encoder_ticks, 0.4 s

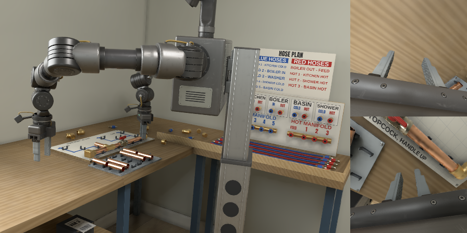R joints 85 44 -117 127 -67 -21 -41, 367 -289 55, 0 0 -100, 51 -86 0, 26. L joints 92 29 -115 81 -66 5 -36, 580 278 92, 0 0 -100, 2 -100 0, 60. Torso joints 778. Base. Camera -145 1444 542, 20 -96 -20, -97 -21 7
3016,2552,716,3496,1287,1812,1581,26,3092,2380,740,2974,1295,2104,1641,60,778,0,0,2048

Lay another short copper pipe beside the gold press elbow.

2998,2411,731,3533,1245,1786,1976,26,3091,2381,739,2974,1296,2103,1640,60,778,0,0,2048
